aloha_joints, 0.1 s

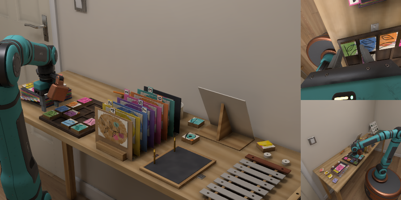R joints -30 -16 126 0 70 131, 420 209 55, 0 0 -100, 98 -18 0, 54. Camera -798 -1003 817, 79 47 -40, 51 -86 0
[-0.526, -0.271, 2.193, 0.003, 1.218, 2.279, 0.49]

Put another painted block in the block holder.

[-0.542, -0.178, 2.068, 0.004, 1.242, 2.190, 0.67]
